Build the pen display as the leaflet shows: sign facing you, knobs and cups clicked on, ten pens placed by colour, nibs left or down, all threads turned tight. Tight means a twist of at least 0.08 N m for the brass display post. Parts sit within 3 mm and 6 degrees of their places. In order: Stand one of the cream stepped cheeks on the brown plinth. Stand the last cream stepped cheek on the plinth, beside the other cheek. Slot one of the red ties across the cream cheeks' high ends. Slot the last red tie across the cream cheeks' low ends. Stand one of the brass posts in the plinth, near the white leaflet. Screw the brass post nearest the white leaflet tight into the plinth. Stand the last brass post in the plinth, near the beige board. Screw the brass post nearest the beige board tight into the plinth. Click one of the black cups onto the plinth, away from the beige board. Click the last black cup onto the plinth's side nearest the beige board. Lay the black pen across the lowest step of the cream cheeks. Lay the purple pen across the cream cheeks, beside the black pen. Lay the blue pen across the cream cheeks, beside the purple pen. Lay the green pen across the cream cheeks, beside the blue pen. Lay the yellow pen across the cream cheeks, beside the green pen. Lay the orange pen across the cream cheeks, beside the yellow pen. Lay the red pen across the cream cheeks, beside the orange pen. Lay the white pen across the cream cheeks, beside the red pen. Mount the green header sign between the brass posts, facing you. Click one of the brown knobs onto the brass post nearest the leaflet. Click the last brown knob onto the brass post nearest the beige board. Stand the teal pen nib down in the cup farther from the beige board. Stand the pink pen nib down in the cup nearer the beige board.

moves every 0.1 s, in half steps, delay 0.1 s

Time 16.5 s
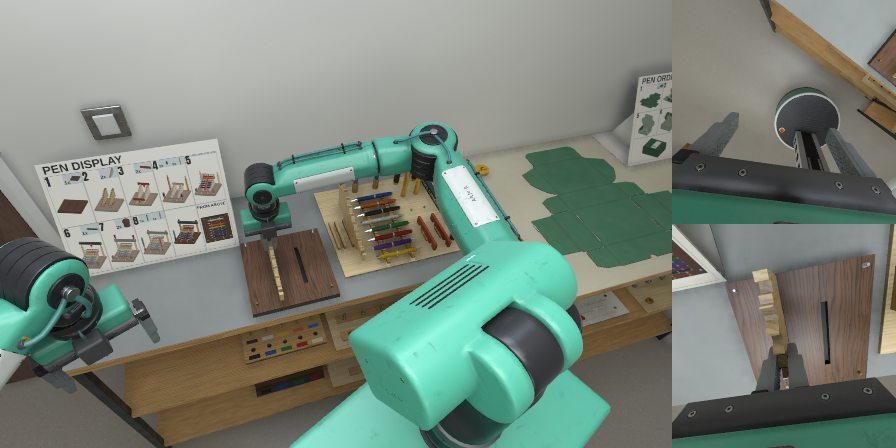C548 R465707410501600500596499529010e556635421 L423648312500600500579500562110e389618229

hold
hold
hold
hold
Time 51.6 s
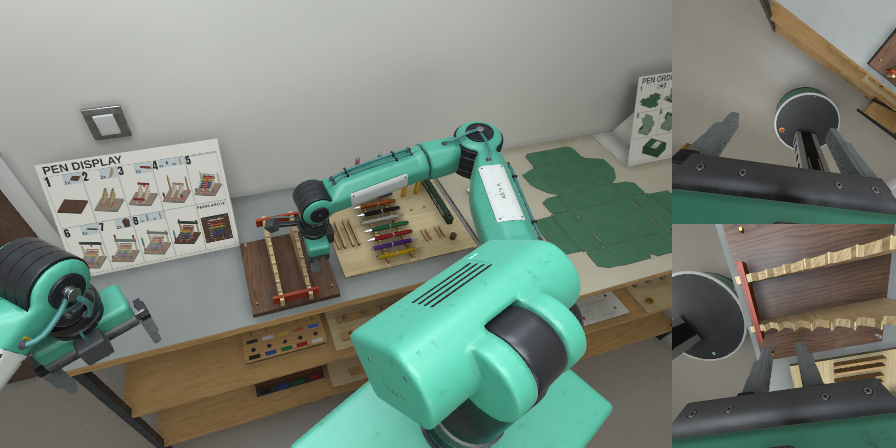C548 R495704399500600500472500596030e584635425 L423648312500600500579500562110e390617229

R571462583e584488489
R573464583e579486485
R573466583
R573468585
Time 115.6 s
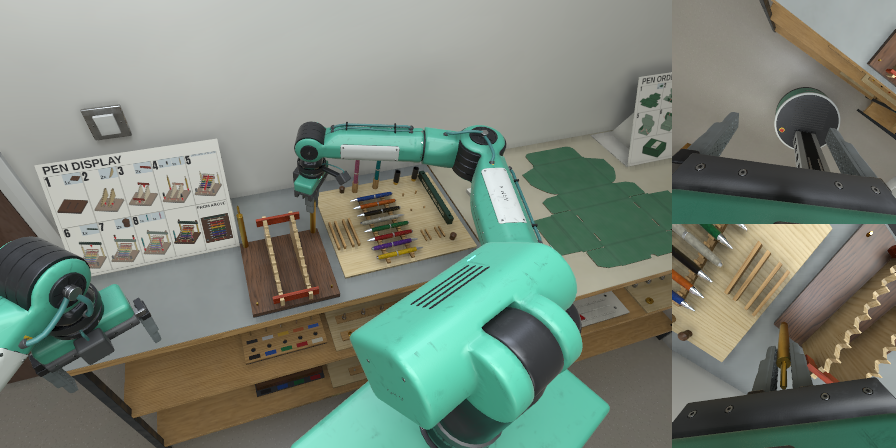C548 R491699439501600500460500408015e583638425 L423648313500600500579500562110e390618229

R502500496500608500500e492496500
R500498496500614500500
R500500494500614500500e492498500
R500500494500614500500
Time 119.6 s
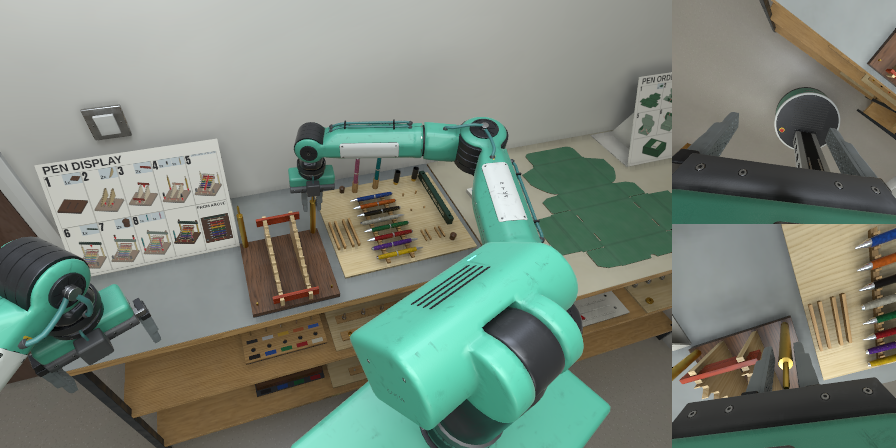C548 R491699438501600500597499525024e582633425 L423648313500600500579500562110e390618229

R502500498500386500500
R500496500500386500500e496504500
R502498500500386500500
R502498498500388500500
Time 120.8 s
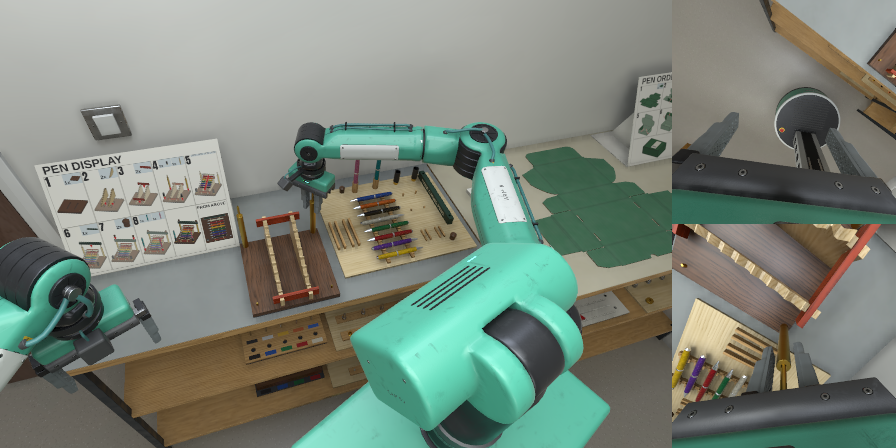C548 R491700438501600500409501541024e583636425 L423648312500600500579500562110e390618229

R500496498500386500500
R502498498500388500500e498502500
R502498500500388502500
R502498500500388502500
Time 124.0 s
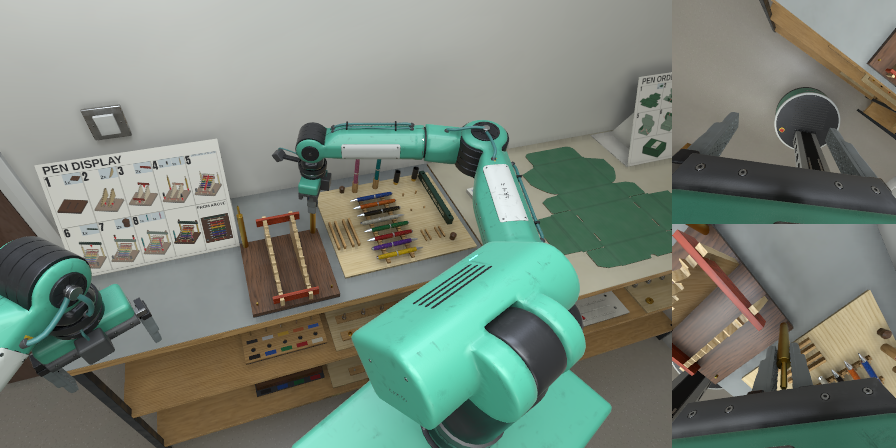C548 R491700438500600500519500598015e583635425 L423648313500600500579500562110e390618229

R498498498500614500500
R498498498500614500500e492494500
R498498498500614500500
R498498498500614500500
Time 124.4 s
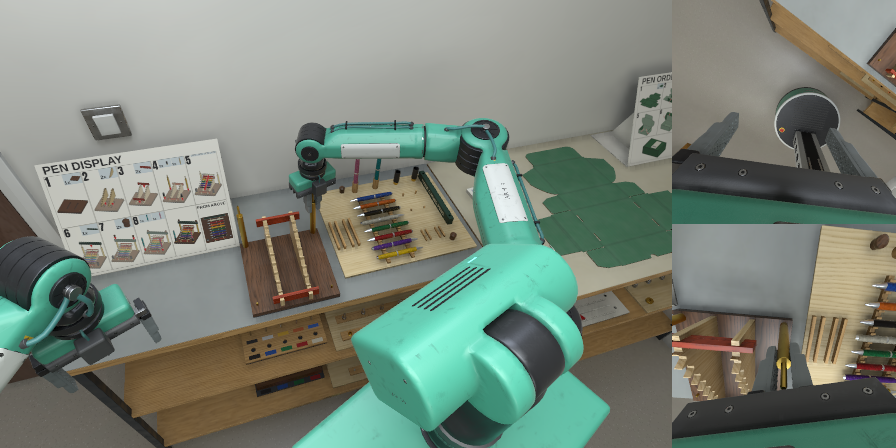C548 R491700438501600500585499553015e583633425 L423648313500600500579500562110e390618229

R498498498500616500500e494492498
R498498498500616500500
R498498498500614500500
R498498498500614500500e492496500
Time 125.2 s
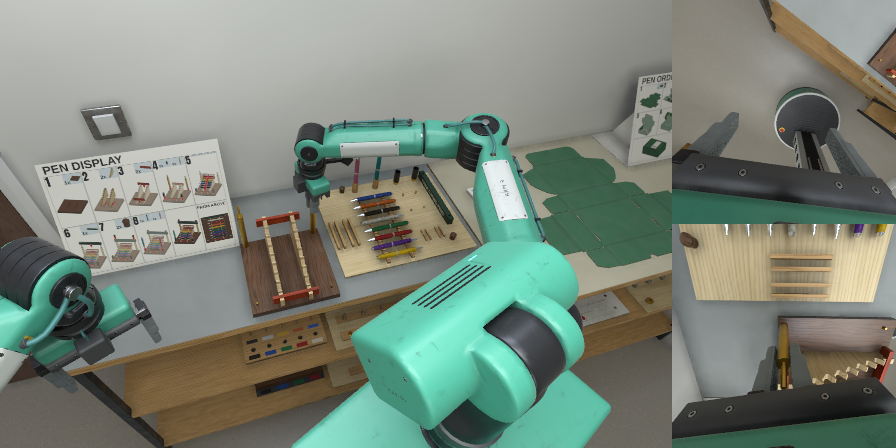C548 R491700438501600500537500407016e582630424 L423648313500600500579500562110e390618229

R500498500500526500500
R502498500
R502498498500494500500
R502498498500456500500
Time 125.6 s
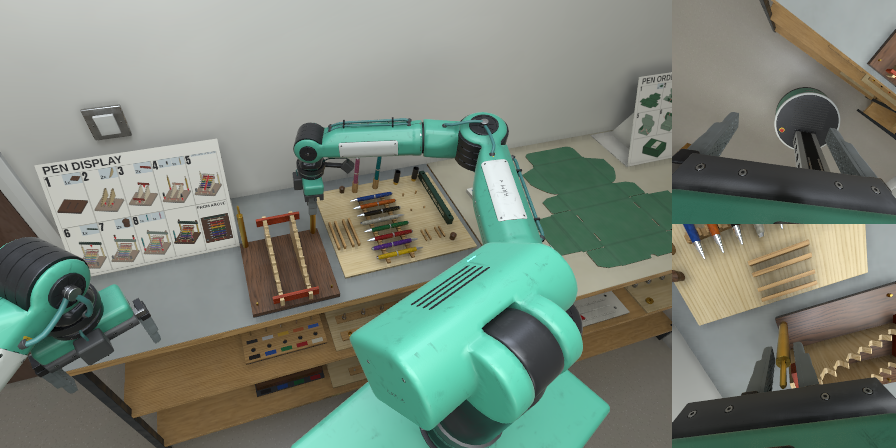C548 R491700438501600500518499402024e582630424 L423648312500600500579500562110e390618229

R502498498500416500500e500504500
R504498500500398500500
R502498500500394500500
R502500498500392500500e498506500
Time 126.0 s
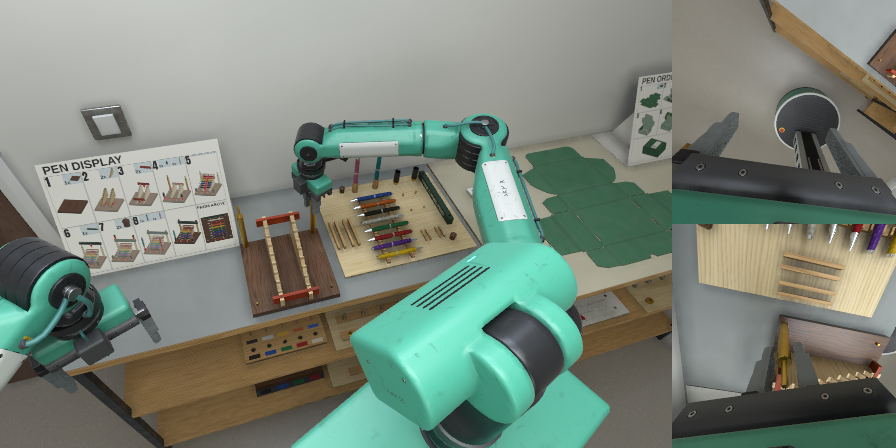C548 R491699438501600500569499428024e582630424 L423648312500600500579500562110e390618229

R502498498500392500500
R502496500500392500500
R502498500500394500500e496512502
R502500500500394500500
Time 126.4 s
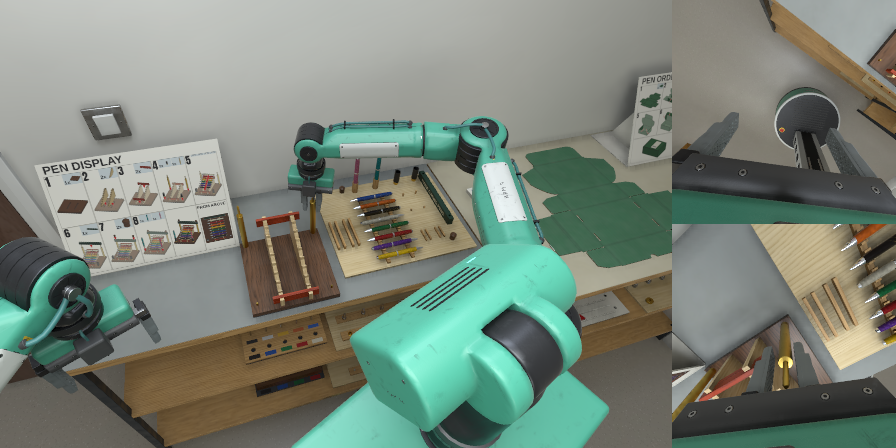C548 R491700438501600500600499498024e582632424 L423648312500600500579500562110e390618229

R502498498500394500500e498502500
R502500498500394500500
R502498498500394500500
R502500498500392500500e498506500
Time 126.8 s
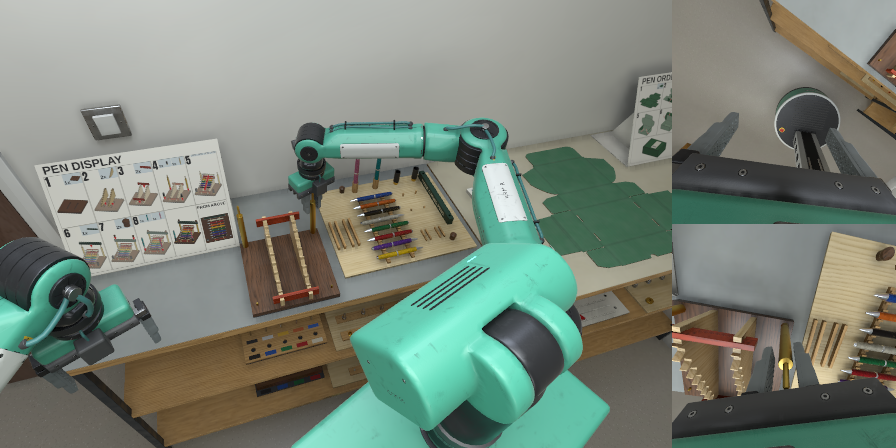C548 R491700438501600500573500568024e583633425 L423648312500600500579500562110e390618229

R502498500500392500500
R500496498500392500500
R502498498500394500500e492508502
R502498500500394500500
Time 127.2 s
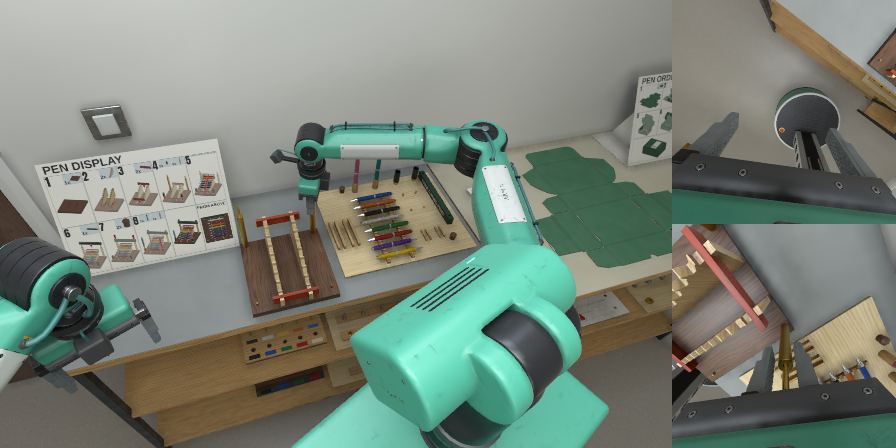C548 R491700438500600500504500600024e583635425 L423648312500600500579500562110e390618229

R502498500500392500500e494502500
R502500498500392500500
R500498498500392500500
R502498498500394500500e498502500
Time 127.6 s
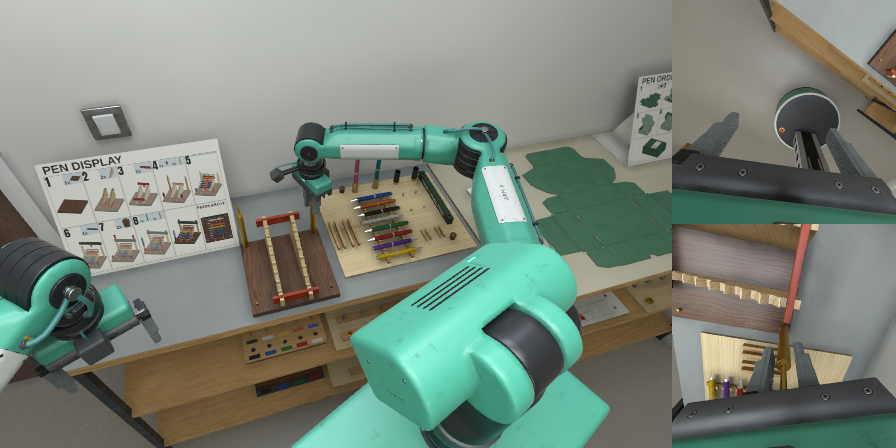C548 R491700438501600500440501580024e583636425 L423648312500600500579500562110e390618229

R502498498500394500500
R502496498500394502500
R502500498500392500500e496504500
R502500500500392500500
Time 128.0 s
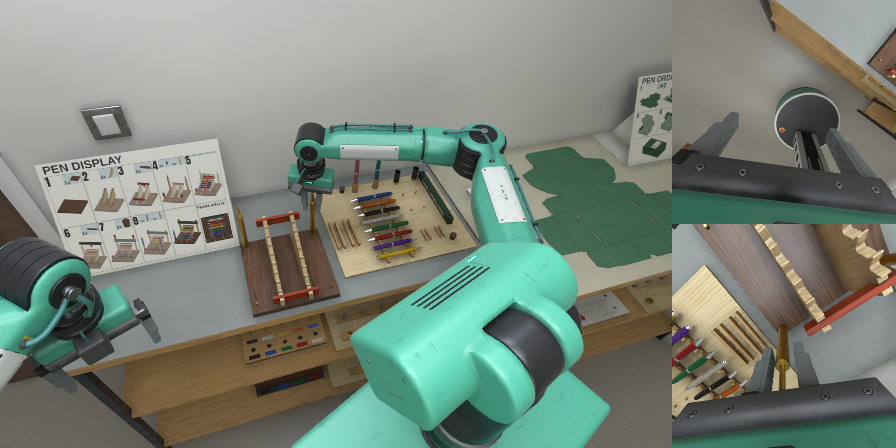C548 R491700438501600499400501506024e583637425 L423648312500600500579500562110e390618229

R502498500500392500500
R502498500500394502500e500504500
R502498498500402502500
R502498498500436500500
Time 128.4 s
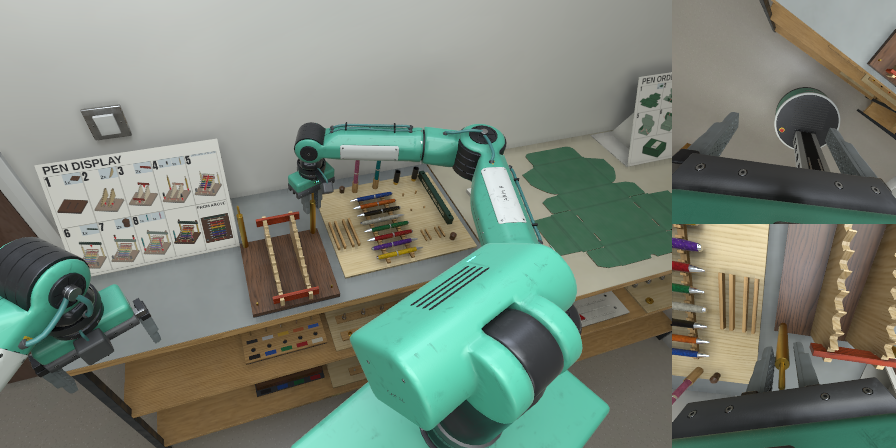C548 R491700438500600500425500434024e583637425 L423648312500600500579500562110e390618229

R502498498500474500500
hold
hold
R502498500500502500476
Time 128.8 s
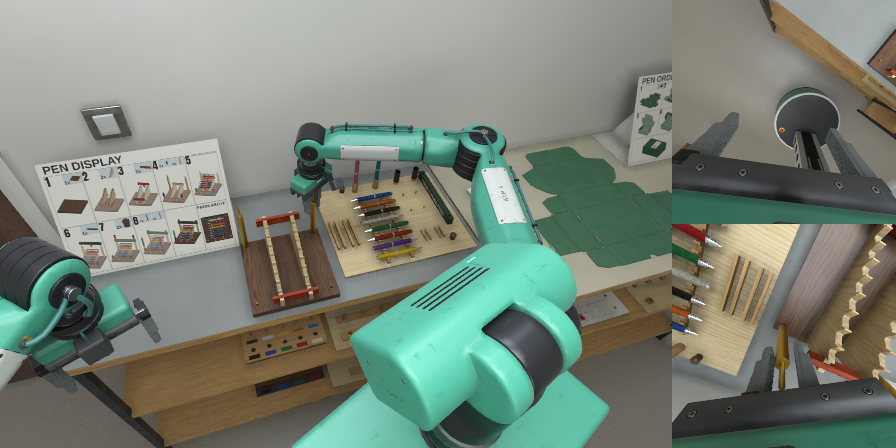C548 R491700438501600500440500420024e583638425 L423648312500600500579500562110e390618229

hold
hold
R500498496
R500498496500506500500
R500498496500542500500
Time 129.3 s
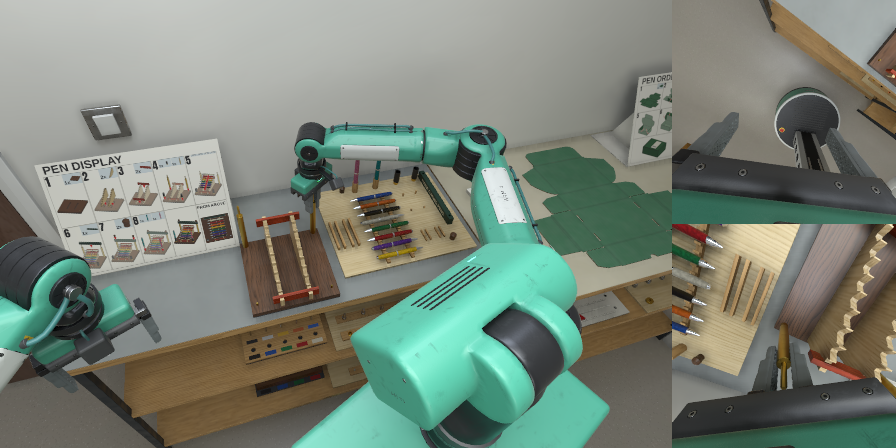C548 R491700439501600500439500421015e583638425 L423648313500600500579500562110e390618229

R500498496500582500500e494498500
R500498496500602500500
R500498496500606500500
R500498496500606500500e492498500
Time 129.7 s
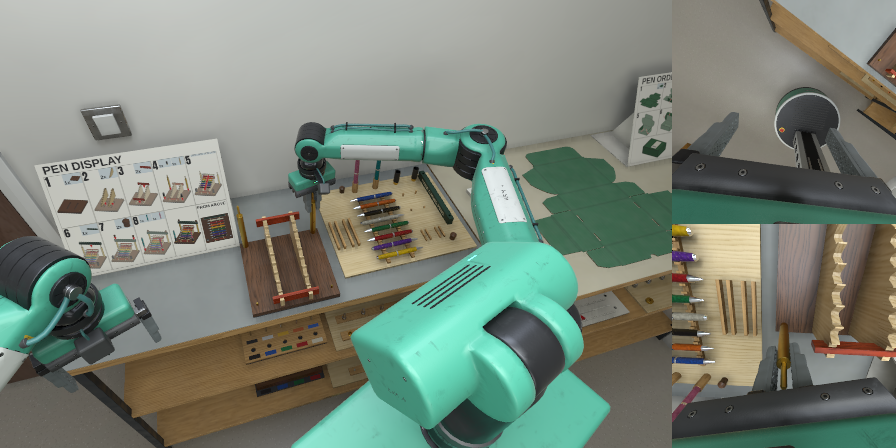C548 R491700439501600500414500450015e583637425 L423648313500600500579500562110e390618229

R500498496500608500500
R500498496500606500500e492494500
R498498496500606500500
R498498496500608500500e492492498
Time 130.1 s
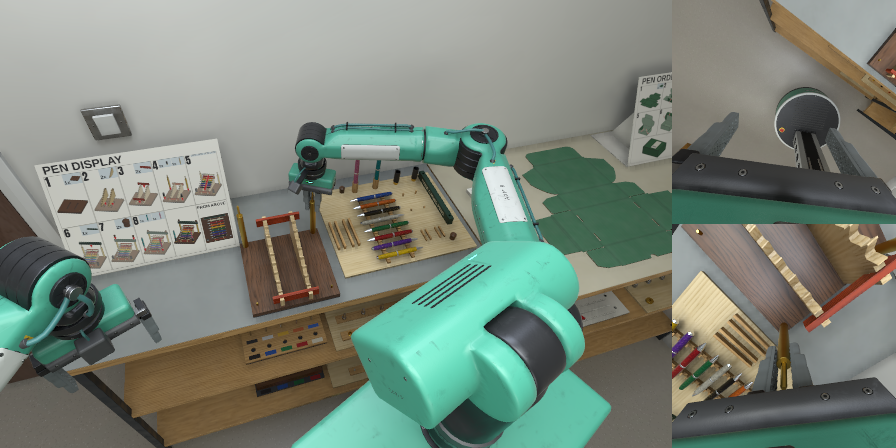C548 R491700439501600500405501532015e583637425 L423648313500600500579500562110e390618229

R498498496500608500500
R498498496500606500500
R498498496500606500500
R498498496500606500500e490494500
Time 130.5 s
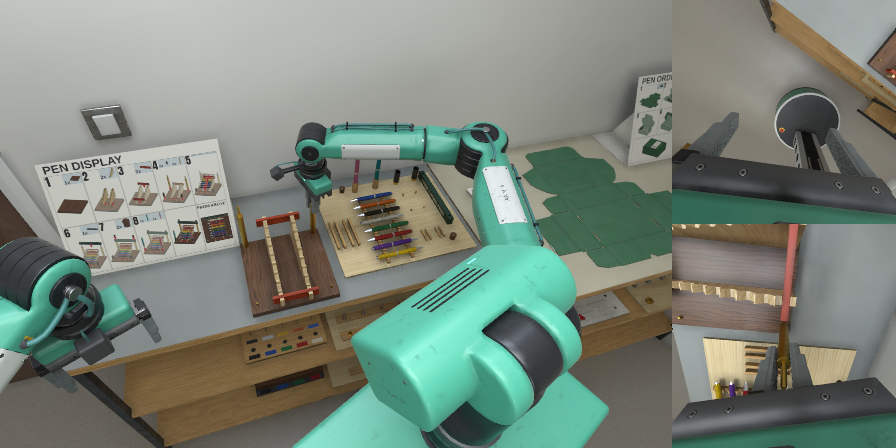C548 R491700439500600500455500589015e583636425 L423648313500600500579500562110e390618229

R498498496500608500500
R498498496500606500500
R498498498500606500500e488496500
R498498498500606500500
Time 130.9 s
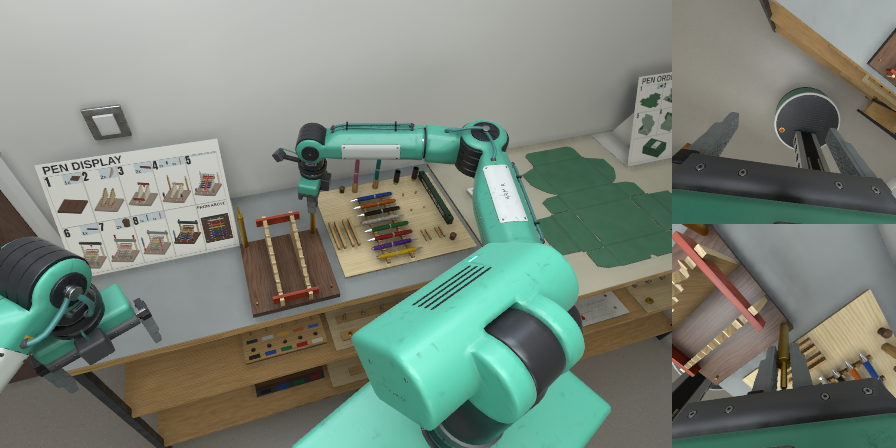C548 R491700438500600500529500596015e583635425 L423648313500600500579500562110e390618229

R498498498500608500500e492490498
R498498498500606500500
R498498498500608500500
R498498498500606500500e492496500
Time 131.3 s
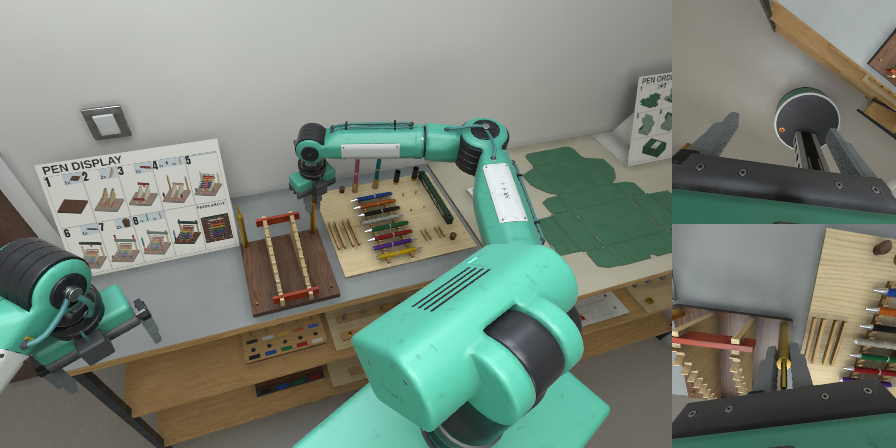C548 R491700438501600500587499549015e583633425 L423648312500600500579500562110e390618229

R498498498500606500500
R498498498500608500500e490494500
R498498498500606500500
R498498498500596500500e494492498
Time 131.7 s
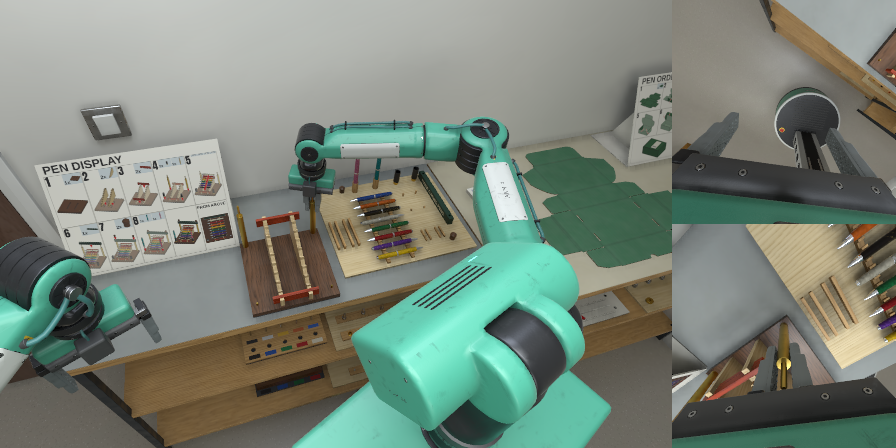C548 R491700438501600500599499485015e582632425 L423648312500600500579500562110e390618229

R500498498500584500500
R500498498500574500500
R500498498500568500500
R500498498500562500500e492496500
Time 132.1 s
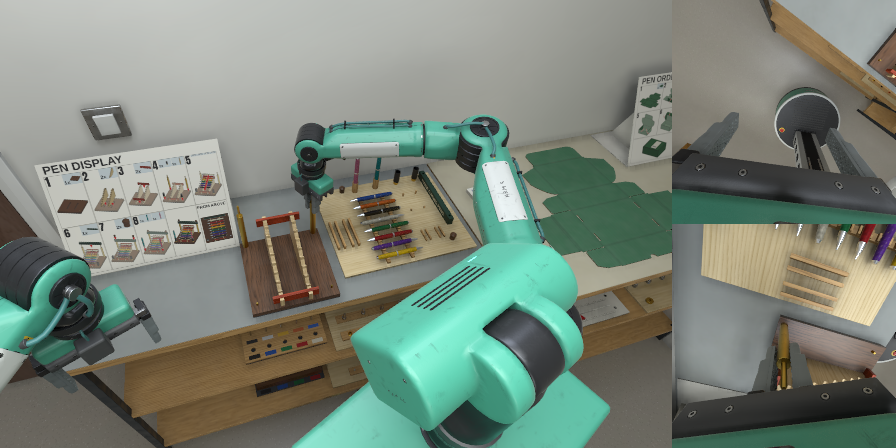C548 R491700438501600500564499424015e582631424 L423648313500600500579500562110e390618229

R500498498500552500500
R500498498500534500500
hold
hold
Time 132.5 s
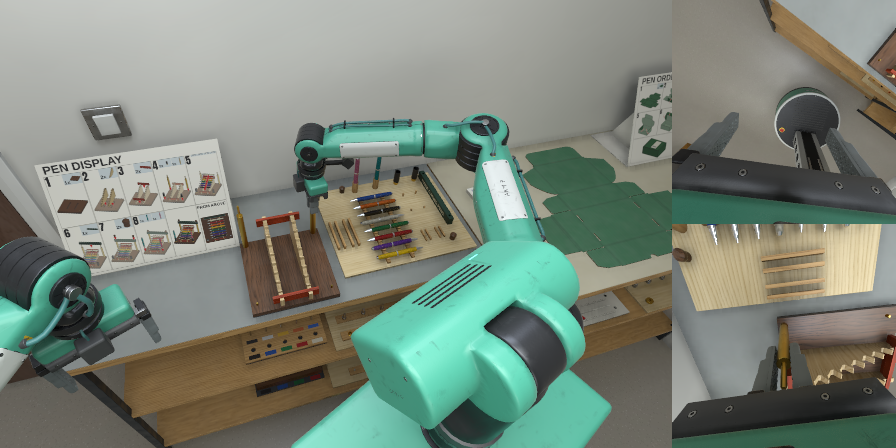C548 R491700438501600500534500406015e582630424 L423648313500600500579500562110e390618229

hold
R500498498500500500510
hold
hold
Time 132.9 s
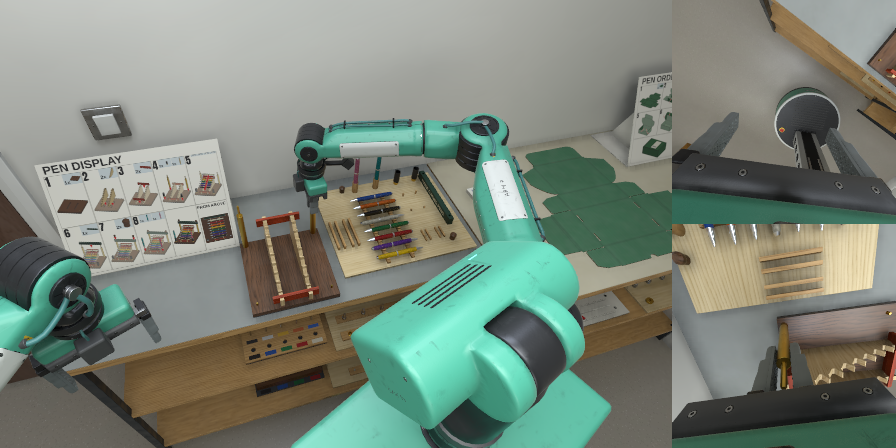C548 R491700438501600500533500406025e582630424 L423648313500600500579500562110e390618229

hold
R504484498
R504462500
R508434502500498500500e506468494
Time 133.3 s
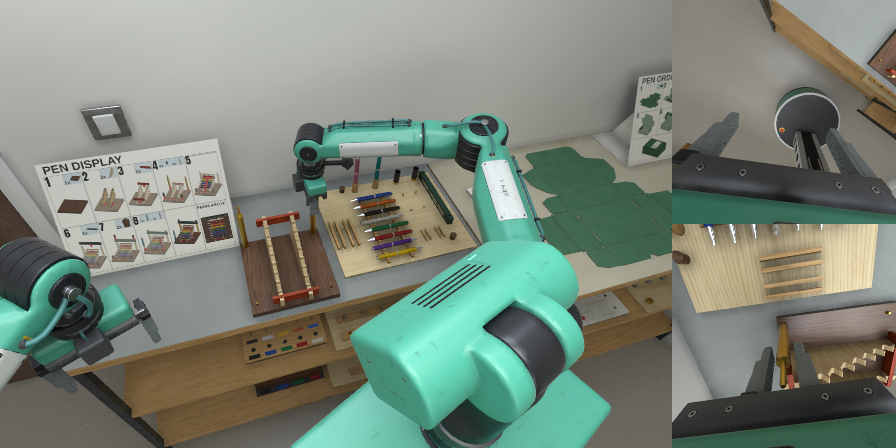C548 R491700438501600500533500406025e582630424 L423648312500600500579500562110e390618229

R512410506500494500500
R531412521500482500500
R556436544500464500500
R574464561500452500506
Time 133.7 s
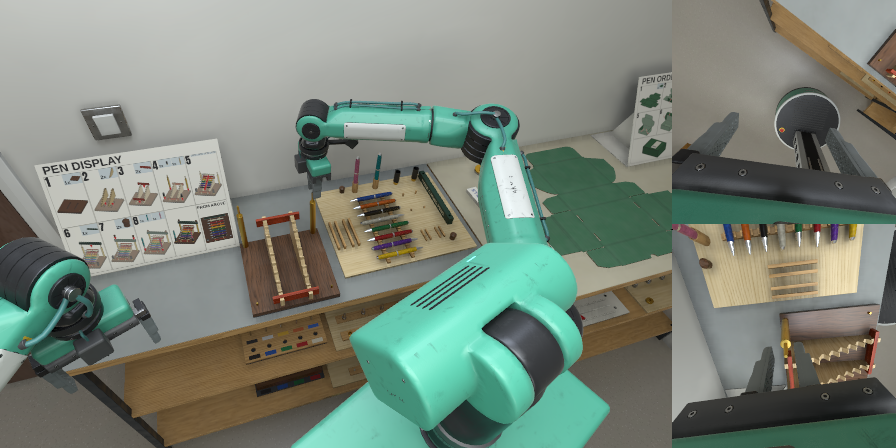C548 R492685439501600500536500407025e585623423 L423648312500600500579500562110e390618229

R581480567500448500500e552506496
R581490565500448500500e552506494
R580496563500448500500e548512494
R578502563500448500500e542514494
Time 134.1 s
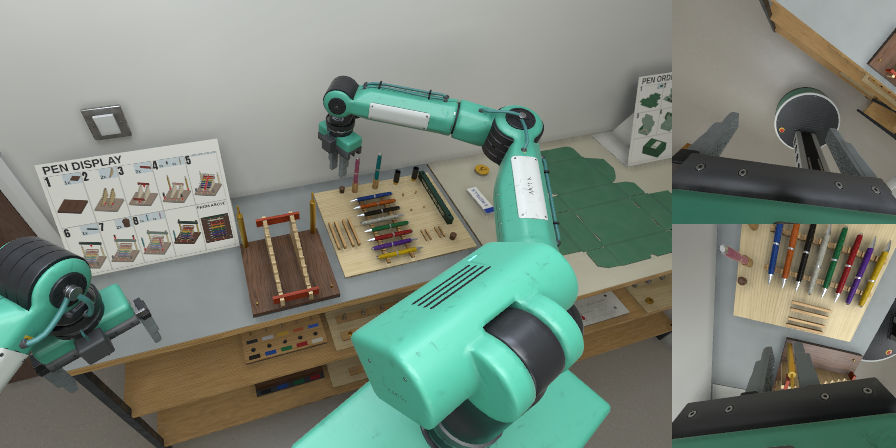C548 R509678454501600500569500427025e597624422 L423648313500600500579500562110e390618229

R581508565500448500500
R578512563500450500500
R580516563502448500500
R580520563502448500500
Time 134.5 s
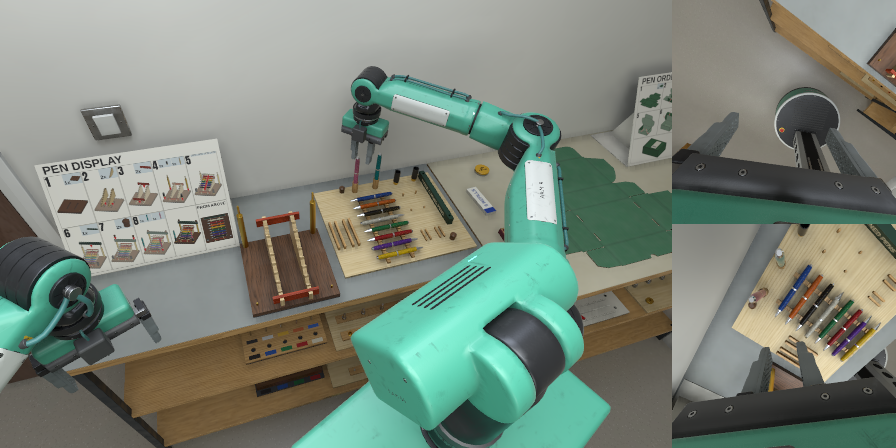C548 R526680468500600499590500457031e607628421 L423648313500600500579500562110e390618229

R581526565500448500500e518514497
R579534565500448498500e514514495
R576544563502448498500e508520500
R572558557502452500500e506530502
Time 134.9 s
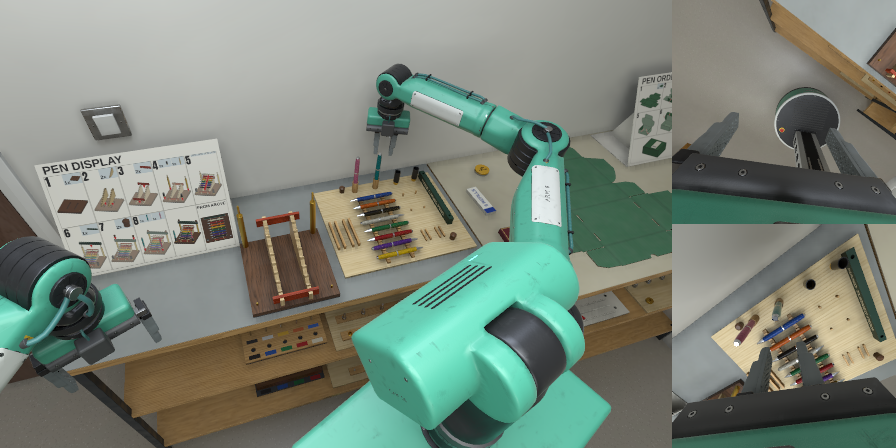C548 R542685482500600499600500494031e612631420 L423648313500600500579500562110e390618229

R566570554502456500500e498528504
R552578540502466500500
R529574523502480500500
R514566509502490500500
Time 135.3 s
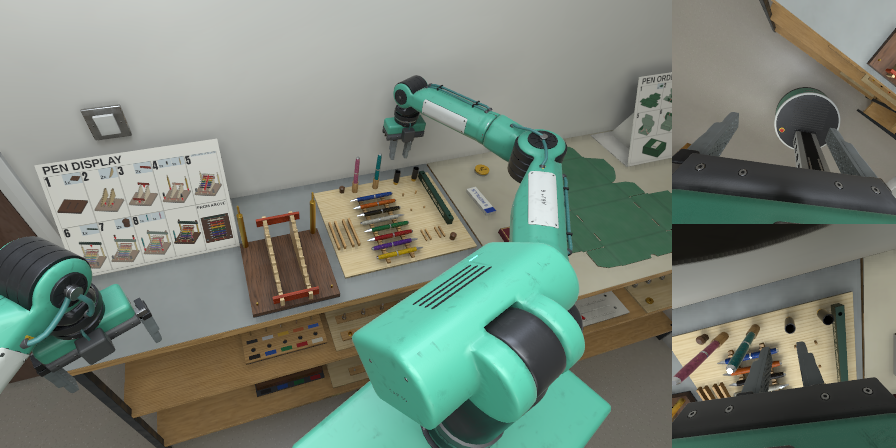C548 R555700494500600499597500525031e613637420 L423648313500600500579500562110e390618229

R504548502
R502528498
hold
hold
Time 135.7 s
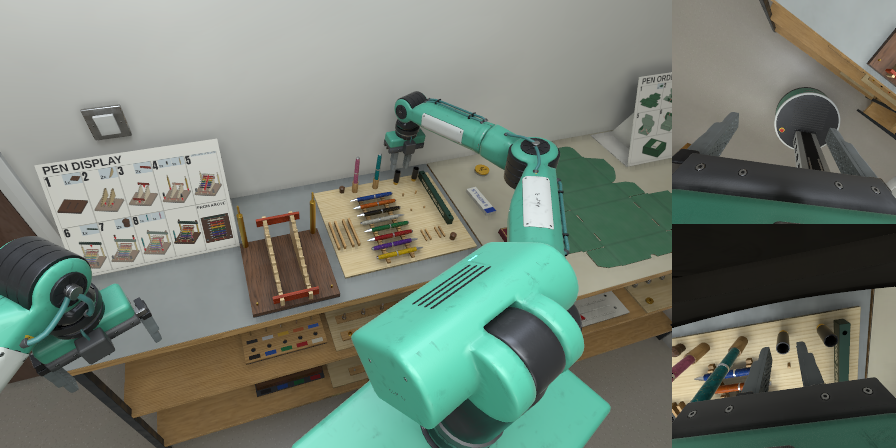C548 R557711495500600500596500529031e613642421 L423648313500600500579500562110e390618229

hold
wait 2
R498496498
hold
hold
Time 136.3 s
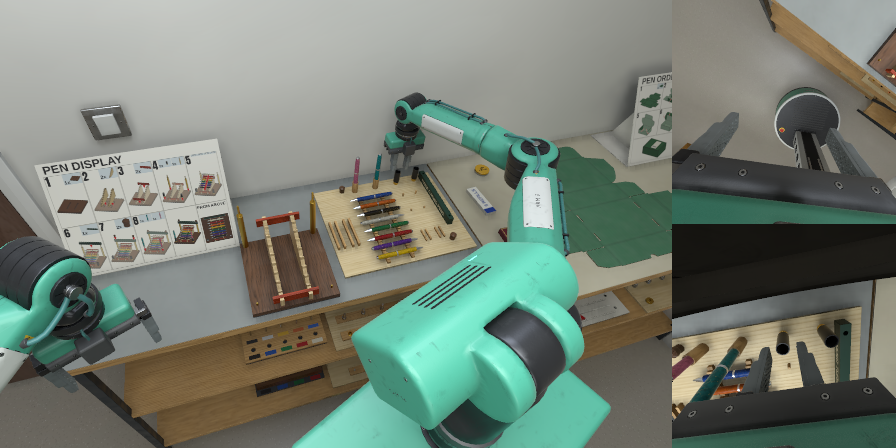C548 R557711495500600500596500529031e613642421 L423648313500600500579500562110e390618229

R500498496
hold
R500500498
R500516498
R500532496
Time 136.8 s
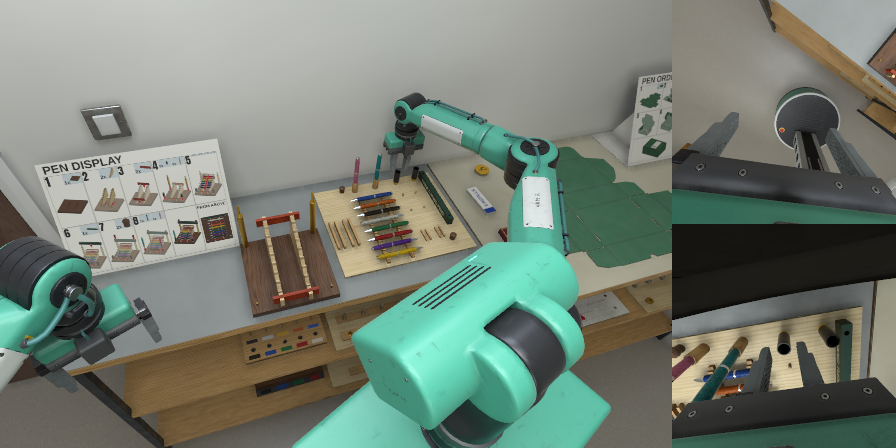C548 R557712495500600500596500529031e612642421 L423648313500600500579500562110e390618229

R502540496
R500534498500500500500
R500522498
R500508496
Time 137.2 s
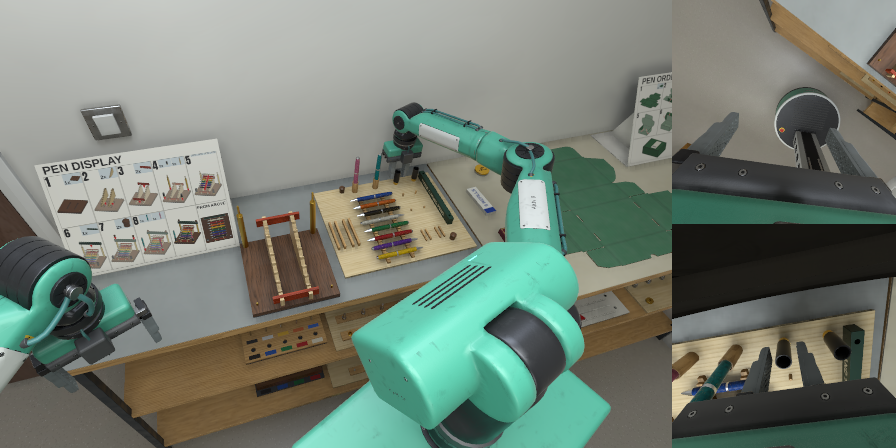C548 R557720495500600500596500529031e612645421 L423648313500600500579500562110e390618229

R500500496
hold
R500498498500500500468
hold
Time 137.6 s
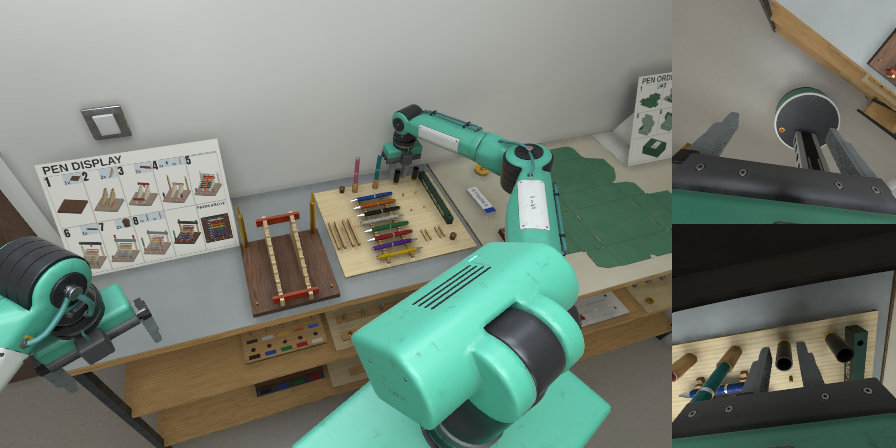C548 R557720495500600500596500529031e611646421 L423648313500600500579500562110e390618229

hold
hold
R500492498
R500472498e494486502 Le500498504
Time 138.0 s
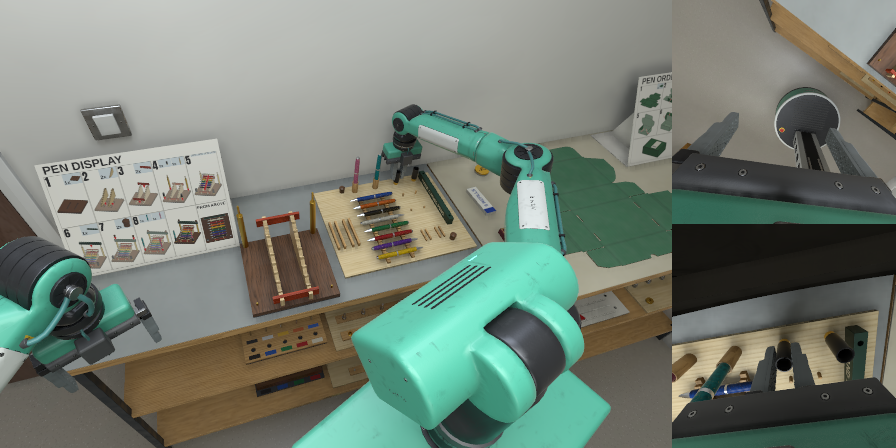C548 R557720495500600500596500529018e611646421 L423648313500600500579500562110e390618229

R498450494e498478502
R479438473e506472498
R460436447
R443444430
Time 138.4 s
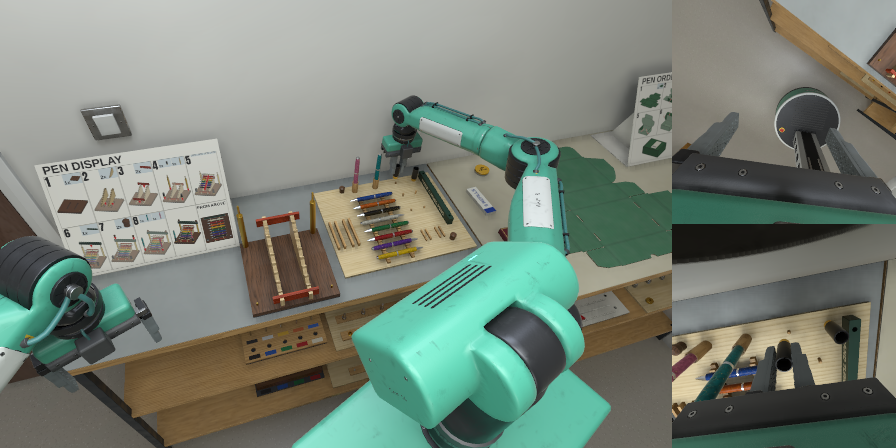C548 R555712493500600500596500529018e613642420 L423648313500600500579500562110e390618229

R433458420
R429468417
R429474415498500500500e490488502
R429478417e482486505
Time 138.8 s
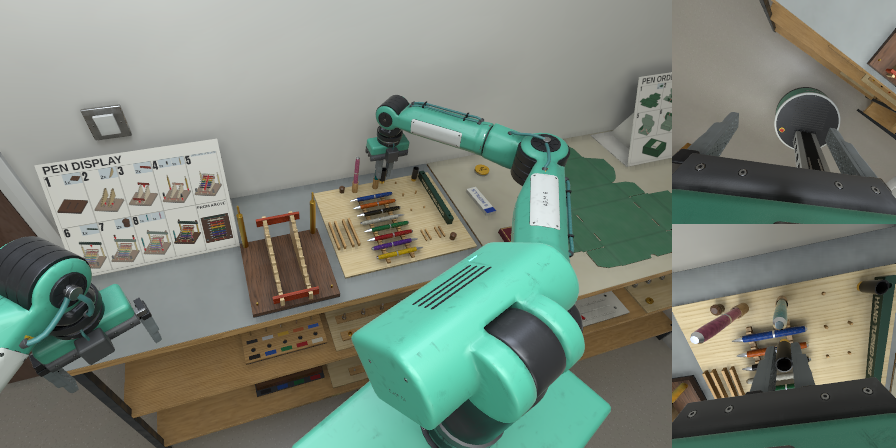C548 R540703475500600500596499529018e615638419 L423648313500600500579500562110e390618229

R427480415e474484507
R429482415
R429482415
R429486413
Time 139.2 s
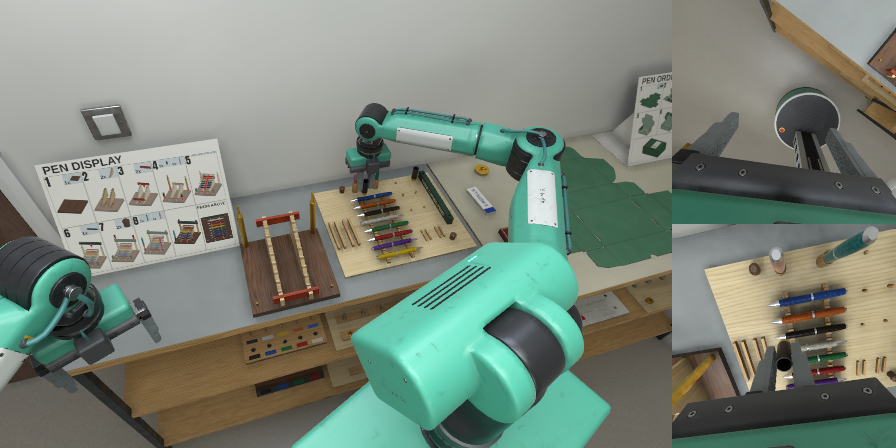C548 R525699458501600500596499529018e612635420 L423648313500600500579500562110e390618229

R429488415e452490512
R427490415e444488512
R427490415e442486510
R429494413e436494510
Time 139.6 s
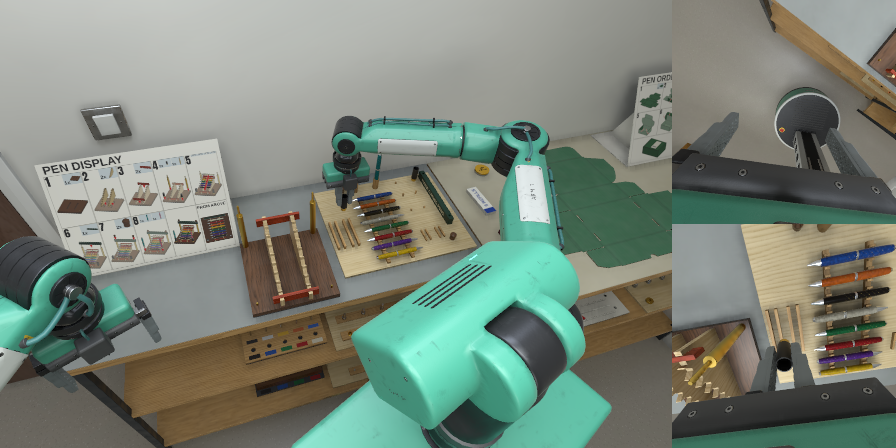C548 R510697440501600500596499529018e603633422 L423648313500600500579500562110e390617229

R429494415e434492508
R429496415e428492507
R429500415e426496505
R429500415e418494501
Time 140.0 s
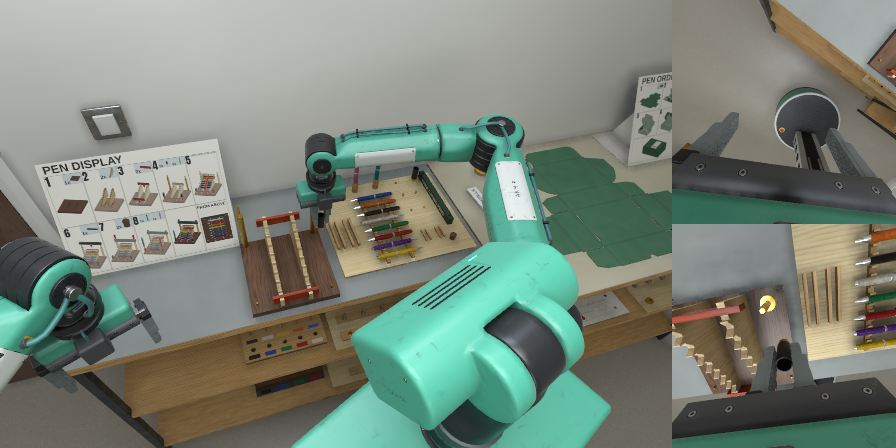C548 R495696422501600500596499529018e590631424 L423648312500600500579500562110e390618229

R429502413e414494497
R429506415e414502495
R429510417e412504491
R431514417e409504487
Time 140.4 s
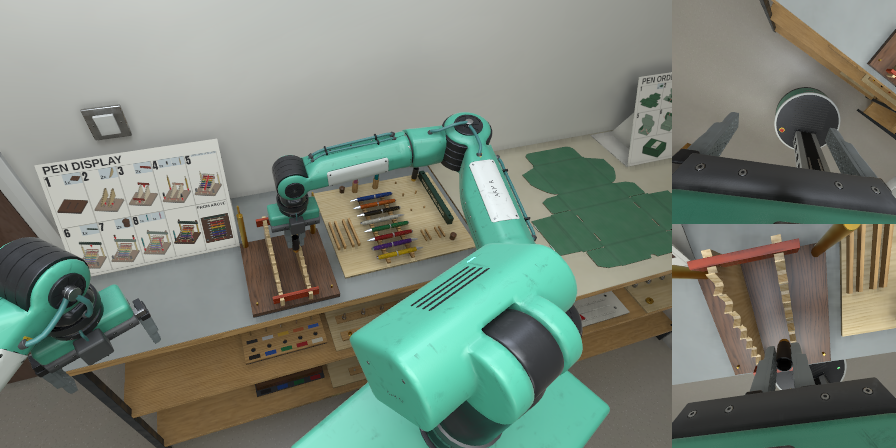C548 R480697404501600500596499529018e573630424 L423648312500600500579500562110e390618229

R431520417e411506483
R433526418
R437536424
R452546442
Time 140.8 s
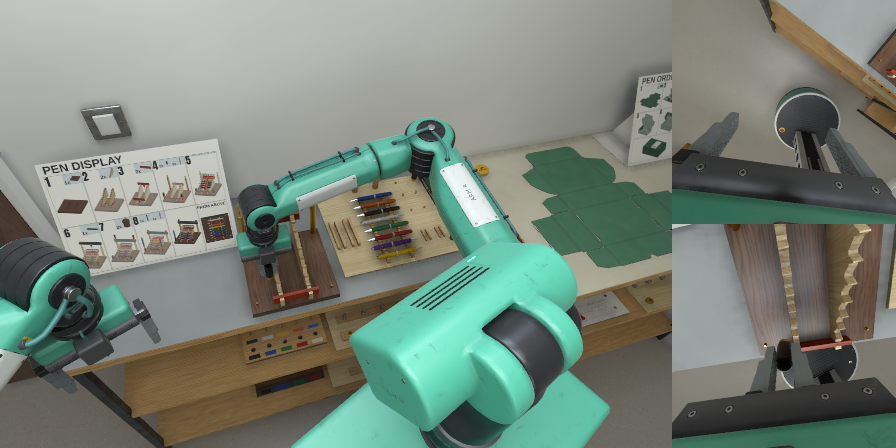C548 R465703386501600500596499529018e553631420 L423648312500600500579500562110e390618229

R468552459
R483546477
R496534492
R502518498e494508498
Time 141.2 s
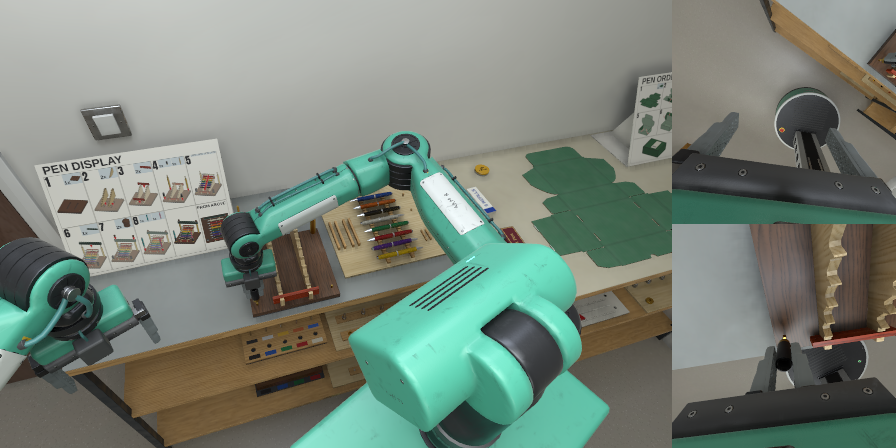C548 R459713379501600500596500529018e542637416 L423648312500600500579500562110e390618229

Re496500498
R502498500
hold
hold
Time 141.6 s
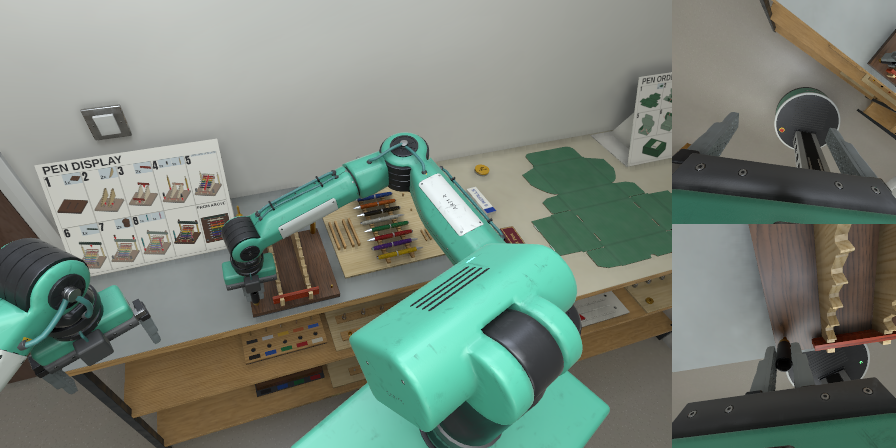C548 R459714379500600500596500529018e542638416 L423648312500600500579500562110e390618229

hold
R504498502
R506498502
hold
hold
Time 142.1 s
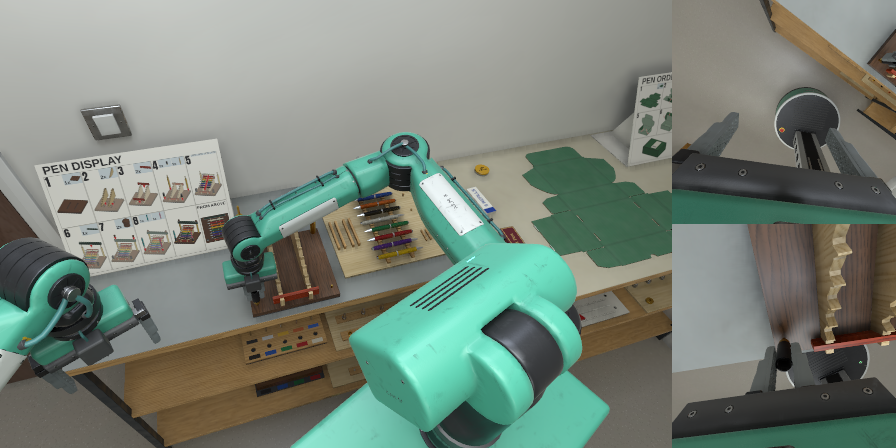C548 R459714379500600500596500529018e542638416 L423648312500600500579500562110e390618229

hold
R502502500
R502504500
R502506500
R502508500
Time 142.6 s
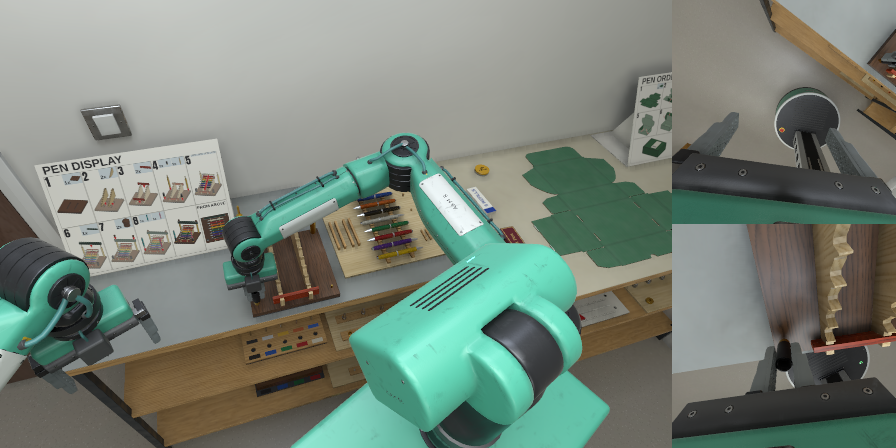C548 R459715379500600500596500529018e542638416 L423648312500600500579500562110e390618229

R502508500
R504510500
R504512500
R504514500
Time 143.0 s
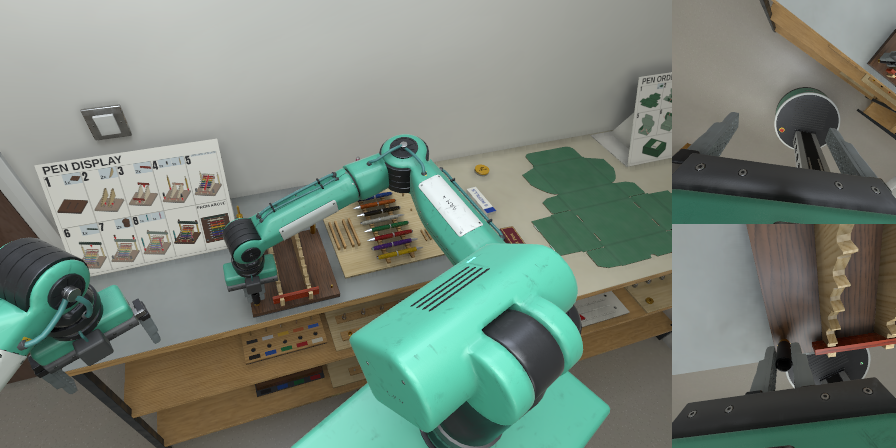C548 R459716379500600500596500529018e542639416 L423648312500600500579500562110e390618229

R504520500
R504522500
R504520500
hold
